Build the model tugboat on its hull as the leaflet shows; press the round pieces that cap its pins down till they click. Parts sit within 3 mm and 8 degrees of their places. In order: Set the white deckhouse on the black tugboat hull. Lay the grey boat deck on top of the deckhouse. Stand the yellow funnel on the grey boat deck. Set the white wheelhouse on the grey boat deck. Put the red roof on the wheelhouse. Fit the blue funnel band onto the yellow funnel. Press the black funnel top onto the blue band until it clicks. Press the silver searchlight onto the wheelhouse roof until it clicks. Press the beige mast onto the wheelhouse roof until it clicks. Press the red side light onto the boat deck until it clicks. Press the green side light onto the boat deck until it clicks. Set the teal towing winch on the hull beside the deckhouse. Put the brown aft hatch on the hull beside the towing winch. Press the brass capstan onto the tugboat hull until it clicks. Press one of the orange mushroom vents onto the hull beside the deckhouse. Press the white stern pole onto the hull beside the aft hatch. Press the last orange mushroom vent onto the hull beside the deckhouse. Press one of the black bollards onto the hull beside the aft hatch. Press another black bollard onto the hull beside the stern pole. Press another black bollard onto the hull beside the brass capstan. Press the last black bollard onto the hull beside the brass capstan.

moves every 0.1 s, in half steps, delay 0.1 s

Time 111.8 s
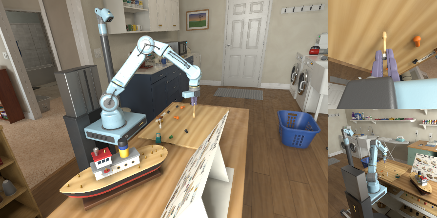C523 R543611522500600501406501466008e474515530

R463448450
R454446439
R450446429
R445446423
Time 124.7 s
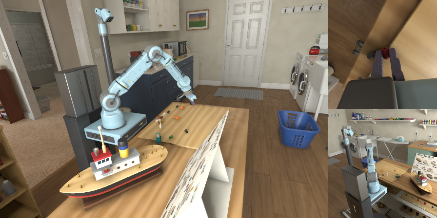C523 R550635586535593512533500406013e482529552

hold
R500490500
R500478497
R494466487500500503500
R486458472498500507500
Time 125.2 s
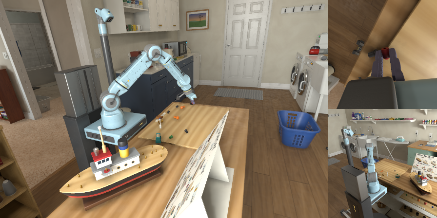C523 R550632586535593512533500406013e481528551

R476454452495502510500
R469454432495502512500
R461454417495502515500
R456454408495502518500
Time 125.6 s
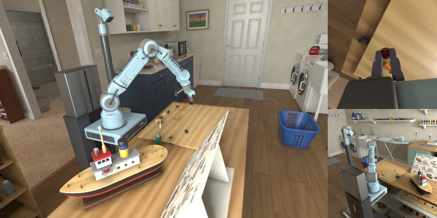C523 R544622574528596509531500405013e477520542

R452456406493504519500
R452460404493504522500
R452462401493502522500
R452464398495502521500
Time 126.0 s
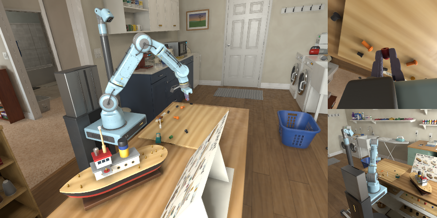C523 R534613554514599504529500404013e469511529

R449466401495502521500
R451466399492504521500
R452468398492504521500
R451470397495502521500
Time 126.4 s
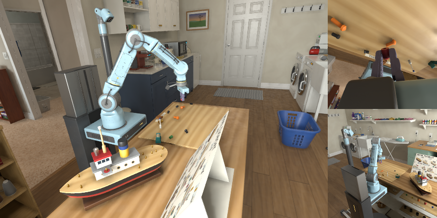C523 R523605532499600499527500404013e461505519

R449472398495502521500
R451472399495504521500
R451472399493504522500
R451474397493502522500
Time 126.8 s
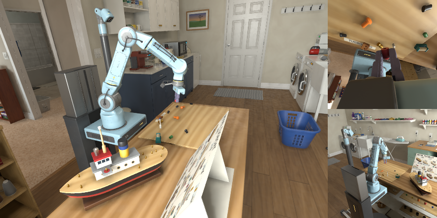C523 R511599510483599496524500403013e454502512

R451476397495502521500
R450476395495504521500
R449478398495504521500
R451478399493502522500
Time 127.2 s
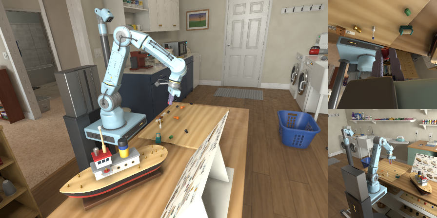C523 R500593488468595493522500402013e450501507

R451480397493502522500
R451480399495504521500
R448482396496504522500
R450482395496504522500
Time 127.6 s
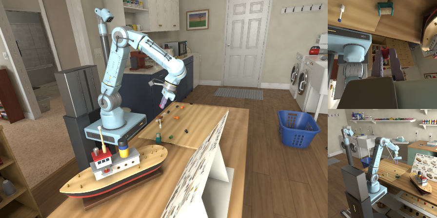C523 R489588466453588491519500402013e449501501

R451484397495502521500
R451484399495502521500
R449486401496502522500
R449486398496504522500
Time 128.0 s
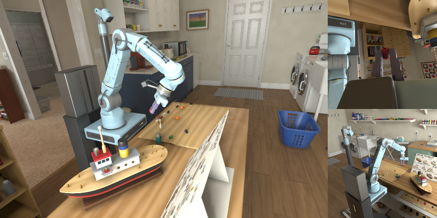C523 R478585444439579490517500401013e452504493

R448488396496504522500
R449490398496502522500
R451492397496502522500
R451492397495502521500
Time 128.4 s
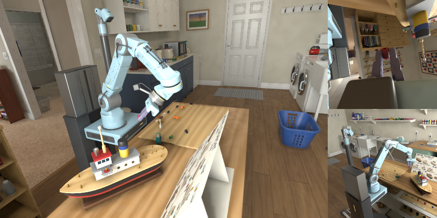C523 R467582421427567490514501401013e456510484

R451494399495502521500
R449498398496502522500
R451502397497504521500
R451504397497504521500e513562430
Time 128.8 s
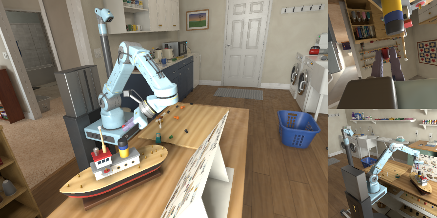C523 R456581399417554490512500401013e461520472

R451510399497502521500e509568428
R453520405497502521500e507576430
R467540430498502515500
R480556456498500510500
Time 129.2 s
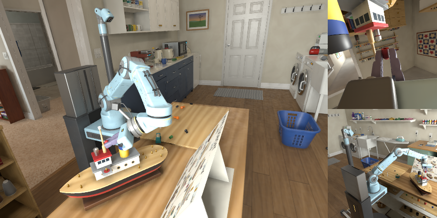C523 R445584378409541492509500400013e463535456

R493558480
R499554496
R501540501
R501528501
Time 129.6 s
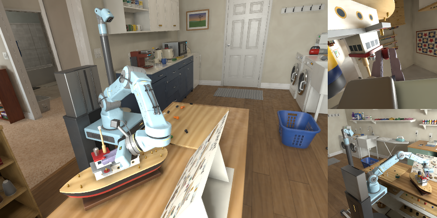C523 R443596375408538491509500400013e464544450

R500514500
R500504500
hold
hold
R500504500501500501500
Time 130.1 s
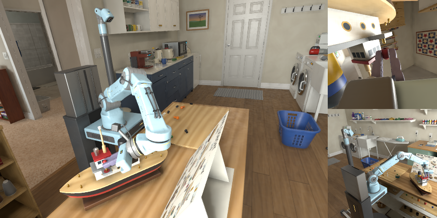C523 R444599375408538491509500400013e465546449

R501508499
R501508499501500501500
R500506500
R500508500
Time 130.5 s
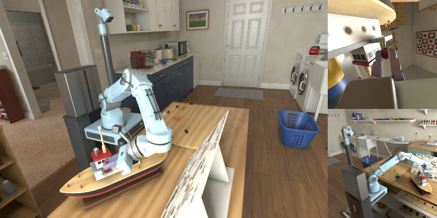C523 R444600374408537492509501400013e465547448

R500510500
R499512499
R499514499
R500516500
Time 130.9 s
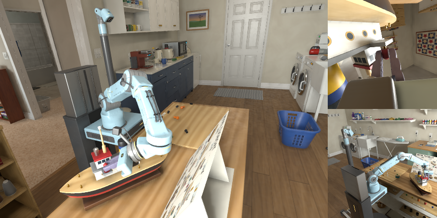C523 R444602374408537492509501400013e465548448

R497518500501500499500
R497520500503500497500
R497522500503500495500
hold
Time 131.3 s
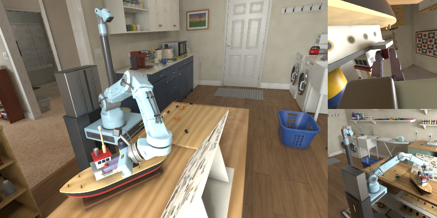C523 R444603374408537491510500400013e466549448

hold
R497522500504500496500
R497524500505500493500
R494520500
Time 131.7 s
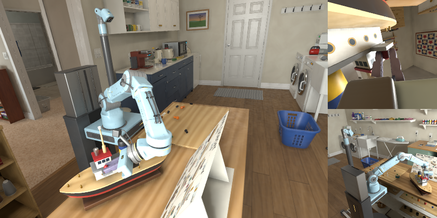C523 R444604374408538491510501400013e465549448

hold
hold
R499512501502500496500
R501504501500500497500
R503498500500500500500
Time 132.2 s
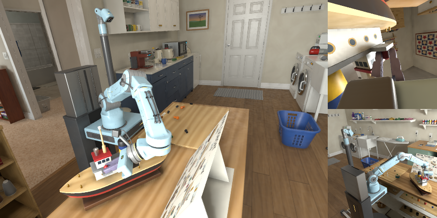C523 R444604374409539491510500401013e465548448

R503496500
R503494500
hold
hold
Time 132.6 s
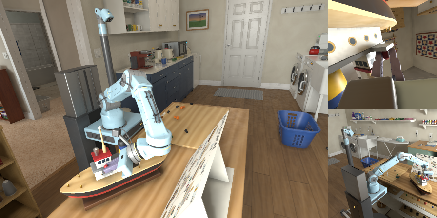C523 R444604374409539491510500401013e465548448

R503496500499500501510
hold
hold
hold
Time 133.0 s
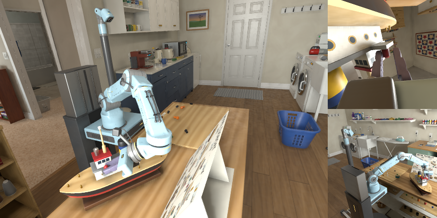C523 R444603374408539491510500401024e465548448

R500500500
R504492502
R510482505
R518468508
R523456511501498499500
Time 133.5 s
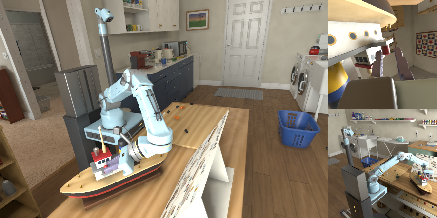C523 R445601375408539491510500401024e466547449

R526440523500494497500
R528432537499492496500
R536428556500488494500
R543436569502484493500e489420569
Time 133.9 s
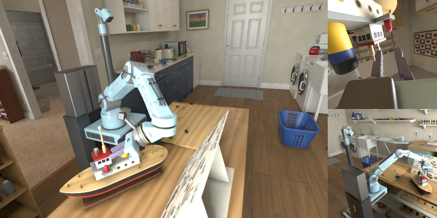C523 R451589380410541487514500401024e466538456

R546450579503482492500
R549464588503480492508
R553482592502480490500
R552496595502480490500
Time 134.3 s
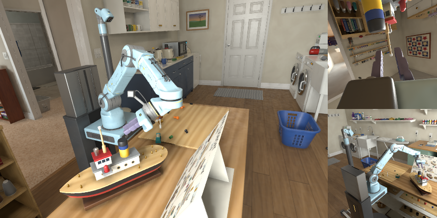C523 R461578396415546476527500404024e464522472

R551512594505480490500
R551524594505480490500
R551534594505480490500
R550540592505480490500
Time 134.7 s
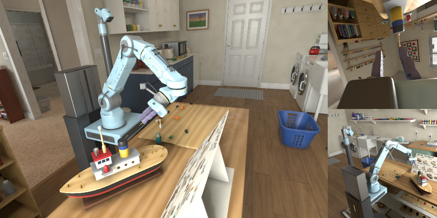C523 R472580417423553464542500409032e461512486

R549548588506480492500e500490527
R546552585506482492500
R543558582505482493500
R543562582505482493500
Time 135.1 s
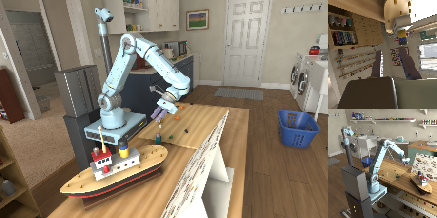C523 R483590436433559455555500417032e462510493

R542566580506482492500
R542568578506484492500
R541574576507484493500
R538576570506484495500
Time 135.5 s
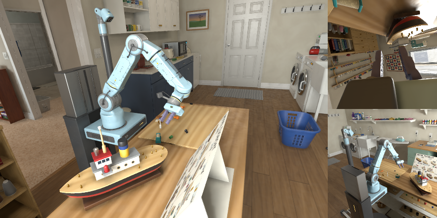C523 R492604454443564449566500425032e467512498

R533570561504486496500
R527564551504488496500
R519558539504492496500
R511548525503494497500
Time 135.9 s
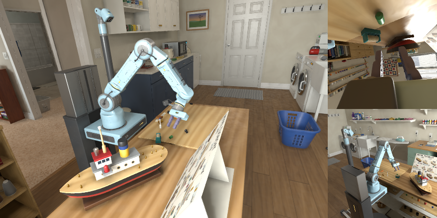C523 R499619468451568446574500433032e476519501

R505534509
R500522500501498499500
hold
R499502499
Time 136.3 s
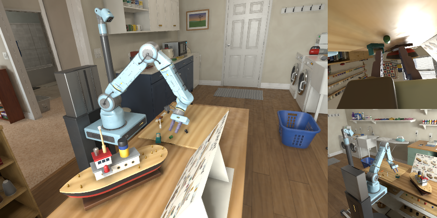C523 R501628471453569445576500435032e481523501

hold
hold
hold
R499506496
R498516491
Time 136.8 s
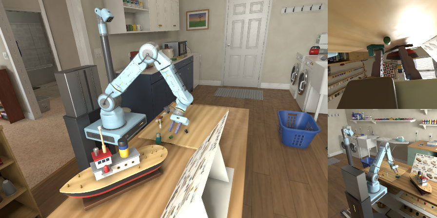C523 R501628470453570445576500435032e481523501

R496524490
R495528488
R496524490
R499516493
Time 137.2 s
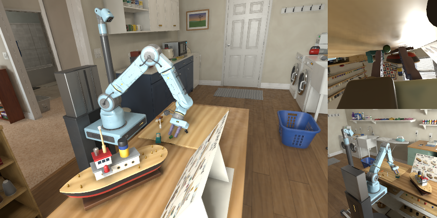C523 R500633468453570445576500435032e483526499

R499506496
R500502497
R501502499500500500468
hold
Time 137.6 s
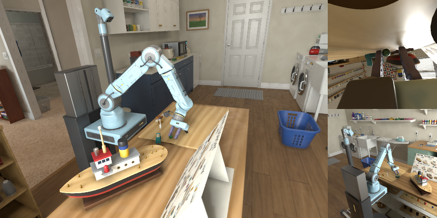C523 R500634467453569445576500435031e484527498

hold
hold
hold
hold
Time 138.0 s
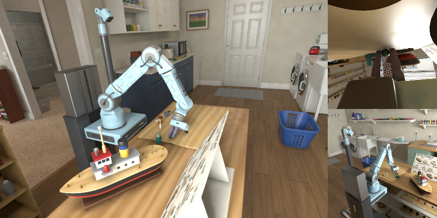C523 R500634467453569445576500435014e484527498

hold
hold
R500492500e492494494
R499480499
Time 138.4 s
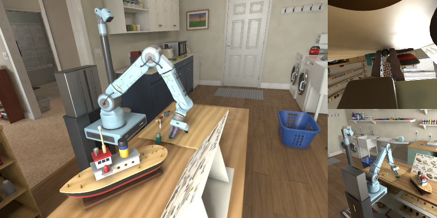C523 R500634467453569445576500435013e484527498

R491464492503504497500
R483452483507506493500
R472440471513508488500
R464432465518512484500
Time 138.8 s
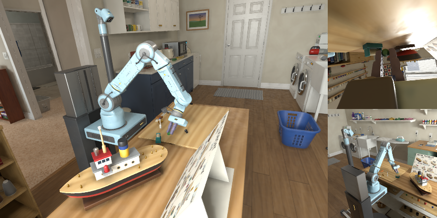C523 R497626465454573449574500433013e478522497

R457426458520514480500
R453422453521514479500
R446420449523516477500
R445424447523518474500
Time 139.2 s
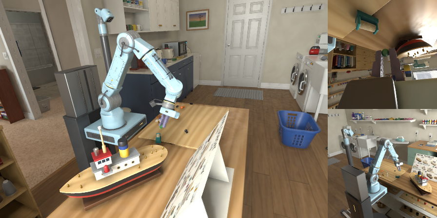C523 R487609456462586466567500426013e457508492

R448430447521516473500
R447432446521516473500
R447438446520518471500
R448444445519518470500
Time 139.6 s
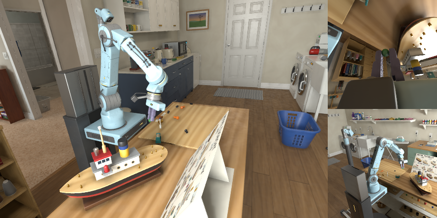C523 R476594444478596485556500417013e436499493

R448450445517516471500
R448454445517516471500
R449460446517516468500
R448464445516516467500
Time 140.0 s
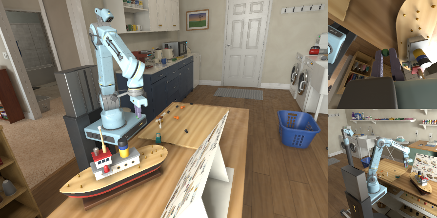C523 R464583432500600500545500411013e424496493

R450472443515516468500
R450478443513516470500
R450486443512516468500
R450494443512518468500
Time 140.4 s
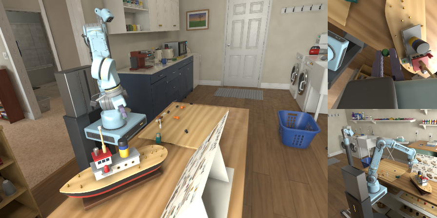C523 R453577420525597509534500406013e417497489

R448504442510518467500
R448514442509516465500
R448530442508516466500
R450546443506516468500
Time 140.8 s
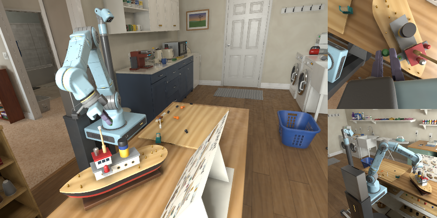C523 R442579408550586511521500402013e410501478

R456558451506514471500
R464564460504512475500
R478562472501508483500
R485552484501506492500
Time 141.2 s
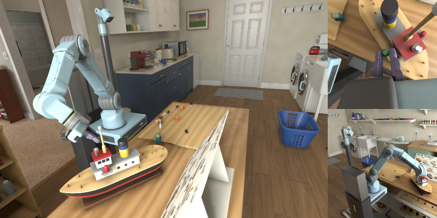C523 R433592398567574508511500401013e401509464

R493536493
R497524497
R500512500500500500500
hold
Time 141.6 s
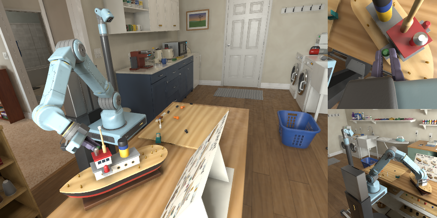C523 R432599396569572507509500400013e398513458

hold
hold
R503504500501500499500
R503508500502500496500
R503510500
